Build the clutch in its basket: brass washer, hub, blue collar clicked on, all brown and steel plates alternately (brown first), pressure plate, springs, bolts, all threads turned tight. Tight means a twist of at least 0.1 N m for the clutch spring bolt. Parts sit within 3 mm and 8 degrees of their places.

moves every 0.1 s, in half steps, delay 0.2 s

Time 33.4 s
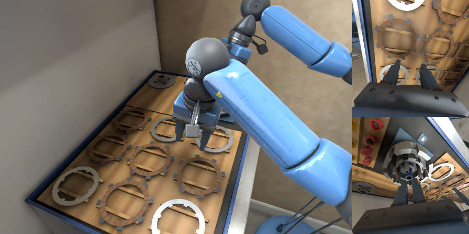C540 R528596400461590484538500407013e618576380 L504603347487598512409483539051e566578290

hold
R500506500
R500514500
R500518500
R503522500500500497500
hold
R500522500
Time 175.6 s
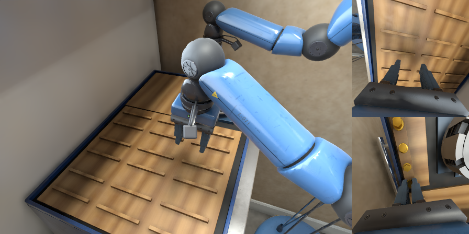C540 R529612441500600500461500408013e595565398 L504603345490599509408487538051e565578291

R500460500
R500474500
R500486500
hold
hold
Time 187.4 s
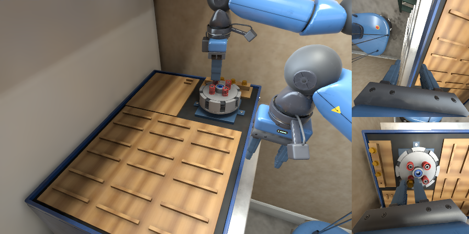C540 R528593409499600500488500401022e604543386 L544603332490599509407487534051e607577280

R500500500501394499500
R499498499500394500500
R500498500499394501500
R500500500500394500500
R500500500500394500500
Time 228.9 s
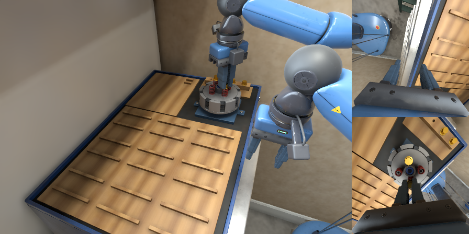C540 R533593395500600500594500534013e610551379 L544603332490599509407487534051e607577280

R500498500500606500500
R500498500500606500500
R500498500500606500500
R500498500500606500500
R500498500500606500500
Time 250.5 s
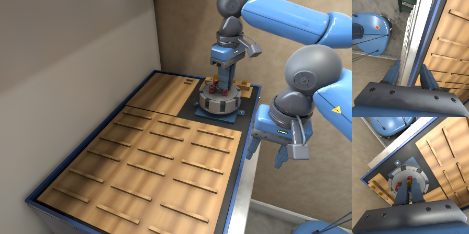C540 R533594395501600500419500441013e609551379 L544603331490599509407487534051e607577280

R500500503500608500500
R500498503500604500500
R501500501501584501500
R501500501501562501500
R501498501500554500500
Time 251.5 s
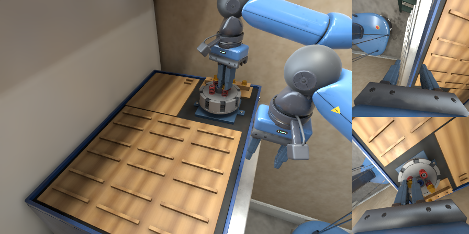C540 R533594395500600500434500575013e610551379 L544603331490599509407487534051e607577280

hold
hold
hold
R500498500500502500511
hold
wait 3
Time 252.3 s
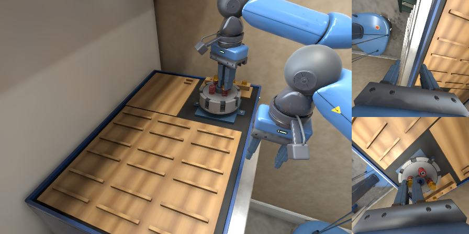C540 R533594395500600500441500581014e610551379 L544603332490599509407487534051e607577280

R500500500
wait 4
R501494501
R503486503500496500500
R504480507500486500500
R506480516500474500500
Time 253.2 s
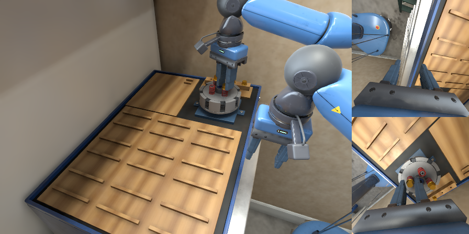C540 R533594395500600500441500581025e610551379 L544603332490599509407487534051e607577280

R514484531500452500500
R517492543500432500500
R522502552500416500500
R525510561500406500500
R526520562500400500500
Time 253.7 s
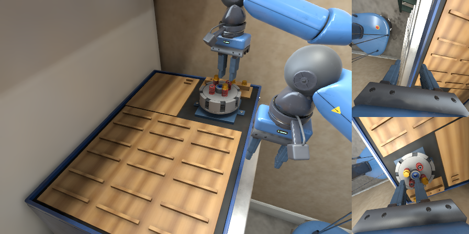C540 R535589401500600500417500555025e610551382 L544603331490599509407487534051e607577280

R526528562501398501500
R526536562501398501500
R526542562501400499500
R524544559501404499500
R521542556500410500500
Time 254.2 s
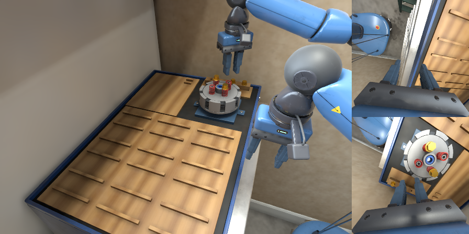C540 R542596418500600500406499466025e615553389 L544603332490599509407487534051e607577280

R519536545500426500500
R512528532501446501500
R507518517501468501500
R504510507500486500500
R503504503500494500500
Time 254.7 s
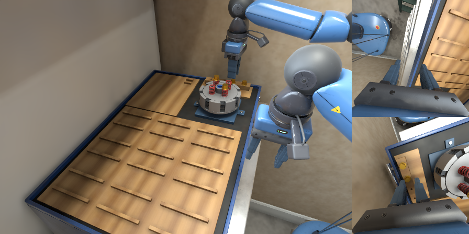C540 R548607432500600500454500411025e618553394 L544603332490599509407487534051e607577280

hold
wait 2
R500500500
hold
hold
R501508499
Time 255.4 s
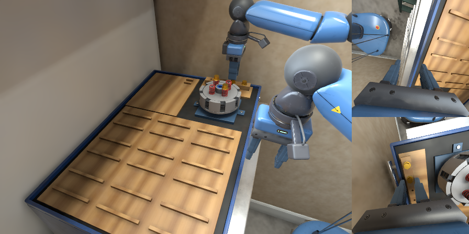C540 R548608433500600500460500408025e618553395 L544603332490599509407487534051e607577280

R503518500
R503522500
R501520501
R500512500
hold
hold
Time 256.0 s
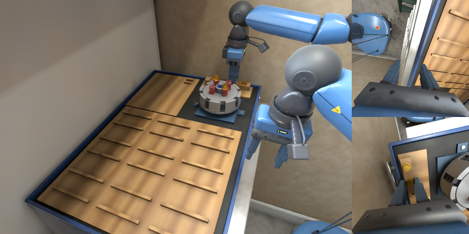C540 R549613433500600500460500408025e619554395 L544603332490599509407487534051e607577280

R500500500500498500482
hold
hold
hold
hold
hold
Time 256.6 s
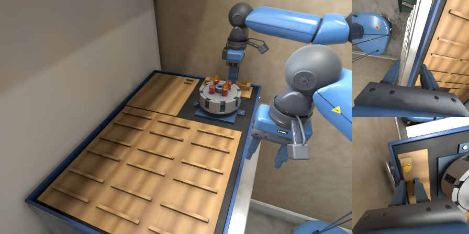C540 R549613433500600500461500408021e619554395 L544603332490599509407487534051e607577280

hold
hold
R501492499
R501484499
R497470497500496500500
R495460494500486500500
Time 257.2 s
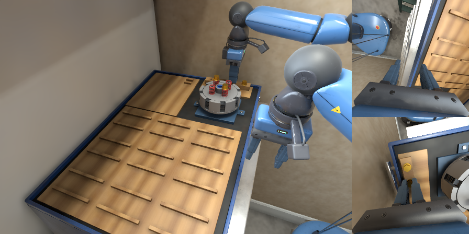C540 R549612433500600500461500408013e619554395 L544603332490599509407487534051e607577280

R491454487500470500500
R487456477500452500500
R479464468500434500500
R475470460501420499500
R473472457501410499500
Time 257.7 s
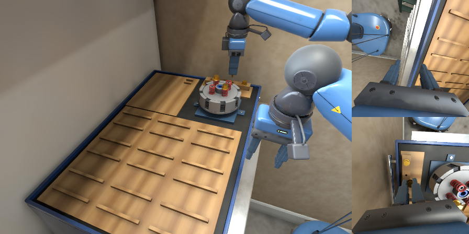C540 R546601429499600500489500401013e617553394 L544603332490599509407487534051e607577280

R470472454500404500500
R470470454499404501500
R471470456500404500500
R472470453500402500500
R472470453500402500500
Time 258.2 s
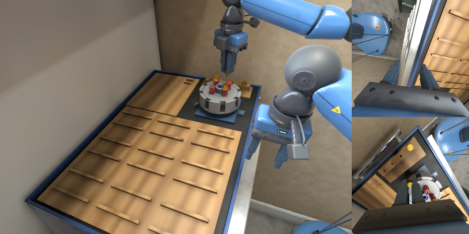C540 R538594417500600500569500427013e612550389 L544603332490599509407487534051e607577280

R470472454500404500500
R470472454500404500500
R473474457500408500500
R475478460499414501500
R479490468499428501500
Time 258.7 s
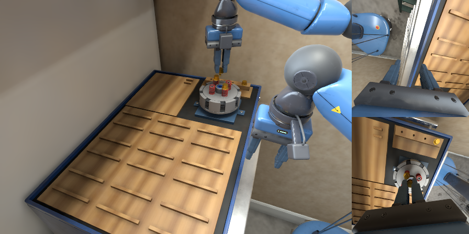C540 R530586405500600500599500511013e606545384 L544603332490599509407487534051e607577280

R483504475500444500500
R491518484500464500500
R495526491500482500500
R499524496500492500500
R500514500
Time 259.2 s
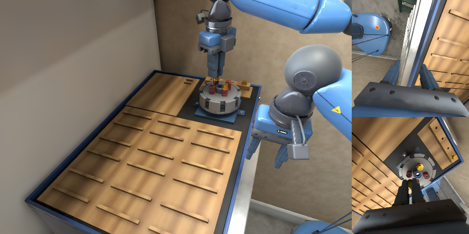C540 R525586398500600500580500560013e602542381 L544603331490599509407487534051e607577280

R501508501
R501504501
hold
hold
hold
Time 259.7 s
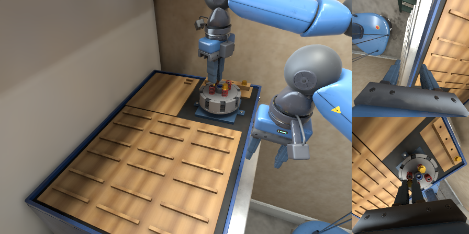C540 R525590398500600500579500562013e603542381 L544603332490599509407487534051e607577280

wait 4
R499500501
R496502504
R493502507
R494502508
R497504505
R499506501
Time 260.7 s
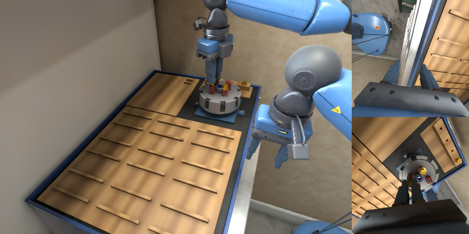C540 R524590399500600500579500561013e602541381 L544603332490599509407487534051e607577280

R500510500
R500510500
R501510499
R501506499
hold
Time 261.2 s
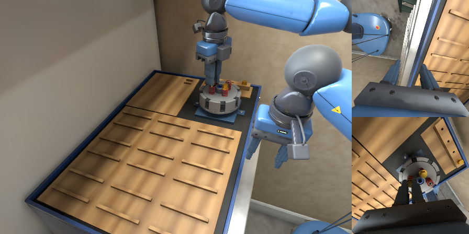C540 R524593399500600500579500561013e601541382 L544603332490599509407487534051e607577280

hold
R500502500500546500500
R500500500500590500500
R500500500500606500500
R500500500500608500500
R500500500500610500500
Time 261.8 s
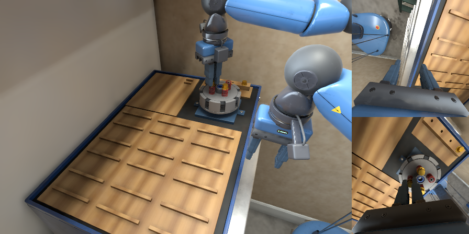C540 R524593399500600500595500532013e602541381 L544603331490599509407487534051e607577280

R500500500500608500500
R500500500500608500500
R500500500500608500500
R500500500500608500500
R500500500500610500500
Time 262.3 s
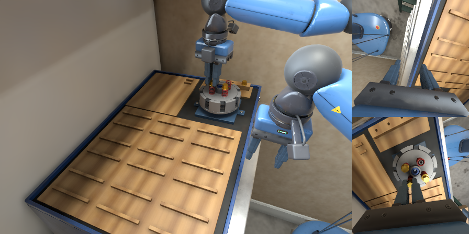C540 R524593399500600500577500436013e602541381 L544603331490599509407487534051e607577280

R500500500500610500500
R500500500500608500500
R500500500500608500500
R500500500500608500500
R500500500500608500500
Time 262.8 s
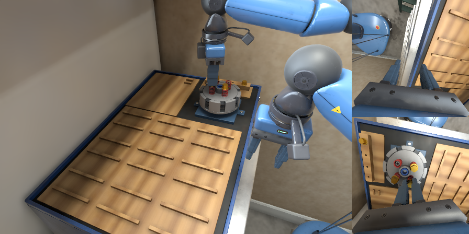C540 R524593399500600500484500401013e601541381 L544603332490599509407487534051e607577280

R500500500500608500500
R500500500500610500500
R500500500500608500500
R500500500500608500500
R500500500500608500500
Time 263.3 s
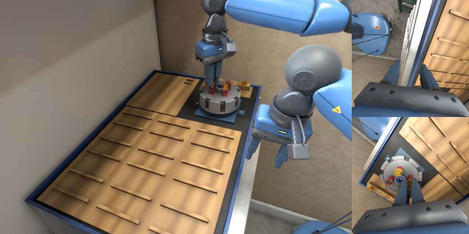C540 R524593399500600500407500462013e601541381 L544603332490599509407487534051e607577280

R500500500500608500500
R500500500500608500500
R500500500500610500500
R500500500500610500500
R500500500500608500500
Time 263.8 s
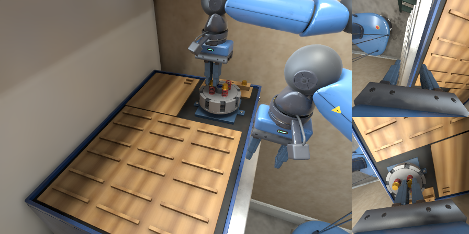C540 R524593399500600500419500559013e601541381 L544603331490599509407487534051e607577280

R500500500500600500510
R500500500500564500509
hold
hold
R500500500500500500500
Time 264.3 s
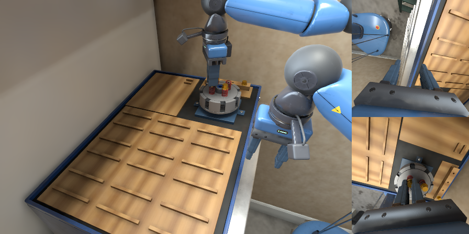C540 R524593399500600500495500600013e601541381 L544603331490599509407487534051e607577280

hold
R500500500500492500500
R501500499500456500500
R501500499500416500500
R500500500500398500500
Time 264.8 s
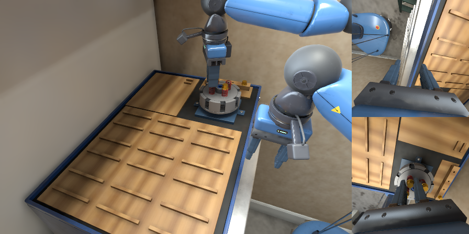C540 R524594399500600500494500600022e601541381 L544603332490599509407487534051e607577280

R500498500500394500500
R500498500500394500500
R500500500500394500500
R500500500500392500500
R501498499500392500500
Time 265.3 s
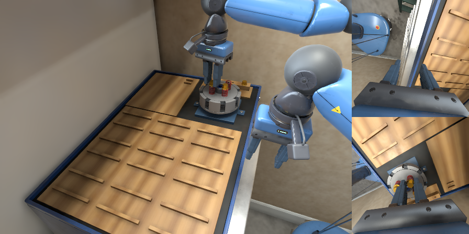C540 R524593399500600500418500557022e601541381 L544603332490599509407487534051e607577280

R501500499500394500500
R500500500500394500500
R500500500500394500500
R500498500500394500500
R500500500500394500500
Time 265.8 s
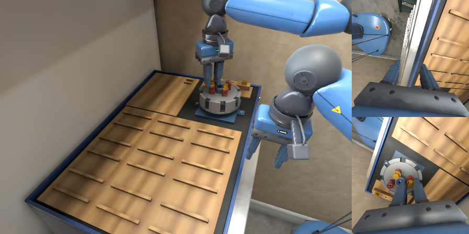C540 R524594399500600500408500461022e602541381 L544603332490599509407487534051e607577280

R500500500500394500500
R500498500500394500500
R500498500500394500500
R500500500500394500500
R501500499500394500500
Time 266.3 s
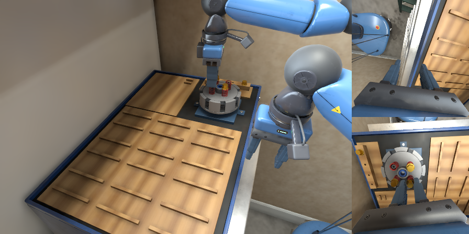C540 R524594399500600500484500401022e602541381 L544603332490599509407487534051e607577280

R501498499500394500500
R500500500500394500500
R500500500500394500500
R501498501500394500500
R500498500501394501500
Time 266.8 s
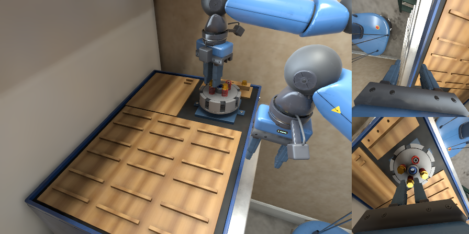C540 R524594399500600500575500434022e601541381 L544603332490599509407487534051e607577280

R500500500501394501500
R501500499500394500500
R501500499500400500500
R500500500500438500500
R500500500500478500500
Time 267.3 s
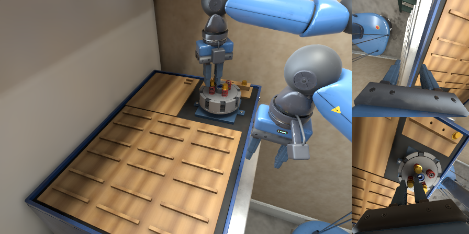C540 R524594399500600500596500528022e602541381 L544603332490599509407487534051e607577280

hold
R500498500500500500487
hold
hold
hold
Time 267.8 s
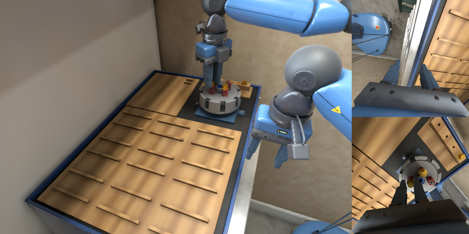C540 R524593399500600500585500553022e601541381 L544603332490599509407487534051e607577280

R500500500
hold
R500500500500500500495
R500500500500500500504
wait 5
R500500500500546500500
R500500500501590499500
R500500500501604499500
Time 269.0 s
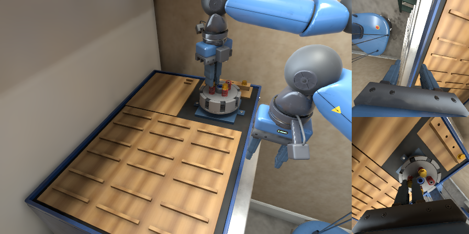C540 R524593399500600500585500553013e601541382 L544603332490599509407487534051e607577280

R500500500500606500500
R500500500500608500500
R500500500500606500500
R500500500500606500500
R500500500500606500500
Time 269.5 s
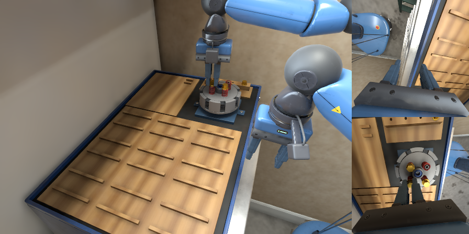C540 R524593399500600500593500463013e601541381 L544603331490599509407487534051e607577280

R500500500500606500500
R500500500500608500500
R500500500500606500500
R500500500500606500500
R500500500500606500500
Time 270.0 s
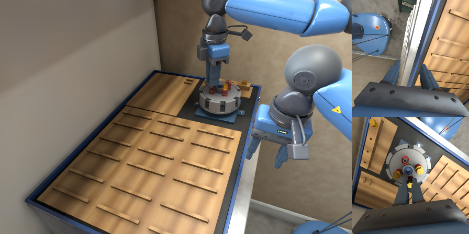C540 R524593399500600500519500402013e602541381 L544603331490599509407487534051e607577280

R500500500500606500500
R500500500500606500500
R500500500500606500500
R500500500500608500500
R500500500500608500500
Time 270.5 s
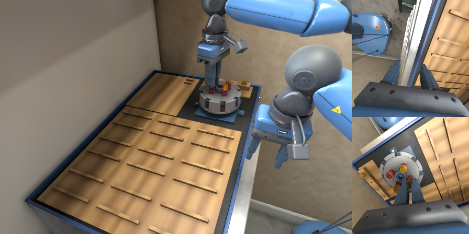C540 R524594399500600500427500431013e602541381 L544603331490599509407487534051e607577280

R500500500500606500500
R500500500500606500500
R500500500500606500500
R500500500500606500500
R500500500500606500500
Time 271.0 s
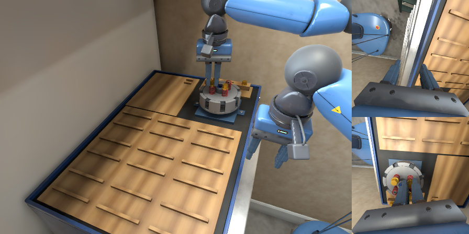C540 R524594399500600500403500525013e601541381 L544603332490599509407487534051e607577280

R500500500500606500500
R500500500500606500500
R500500500500600500510
R500500500500562500509
R500500500500522500500
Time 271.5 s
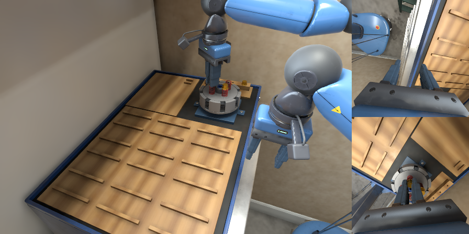C540 R524594399500600500469500595013e601541381 L544603332490599509407487534051e607577280

hold
R501500499500492500500
R501500499500454500500
R500498500500414500500
R500498500500398500500
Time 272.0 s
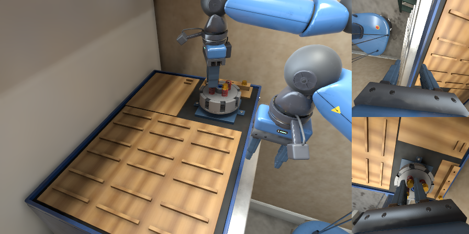C540 R524594399500600500495500600022e601541381 L544603332490599509407487534051e607577280

R500500500500396500500
R500500500500394500500
R500500500499392501500
R501498499499394501500
R501500499500394500500
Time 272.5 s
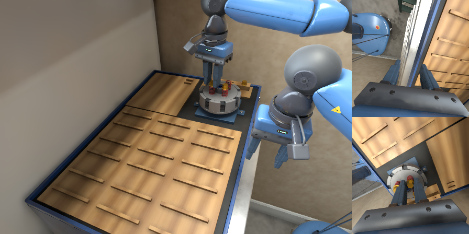C540 R524594399500600500418500557022e601541381 L544603332490599509407487534051e607577280

R500500500500394500500
R500498500500394500500
R500498500500394500500
R500500500500394500500
R500500500500394500500
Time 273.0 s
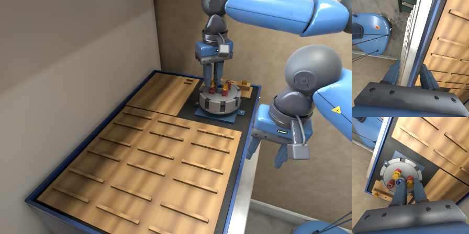C540 R524594399500600500408500461022e601541381 L544603332490599509407487534051e607577280

R500500500500394500500
R501498499500394500500
R501498499500394500500
R500500500500392500500
R500500500500392500500
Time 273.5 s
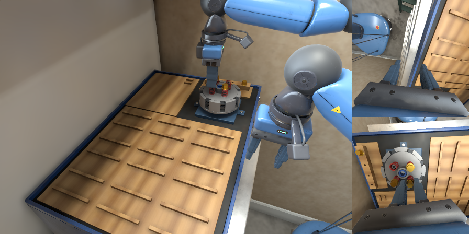C540 R524594399500600500484500401022e601540381 L544603332490599509407487534051e607577280

R501498501501394501500
R501500501500394500500
R500500500500394500500
R500498500500394500500
R501500499500394500500
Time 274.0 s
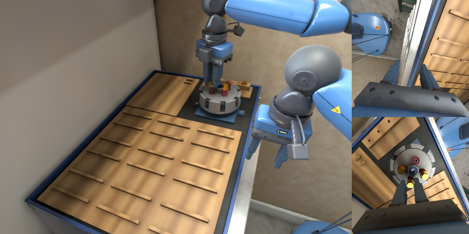C540 R524594399500600500575500434022e601541381 L544603332490599509407487534051e607577280

R501500499500394500500
R500500500500394500500
R500498500500402500486
R500498500500438500500
hold
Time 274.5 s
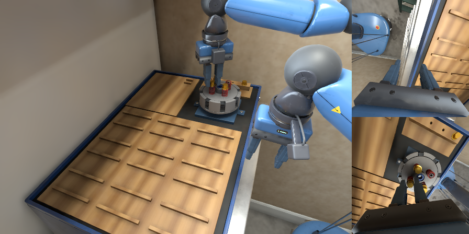C540 R524594399500600500596500528022e601541381 L544603332490599509407487534051e607577280

hold
hold
hold
hold
hold
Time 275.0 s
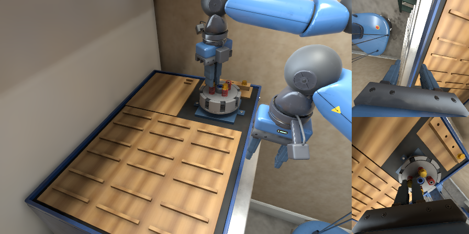C540 R524594399500600500585500553013e601541381 L544603332490599509407487534051e607577280

R500500500500544500504
R500500500499588501500
R500500500500604500500
R500500500500606500500
R500500500500606500500
R500500500500606500500
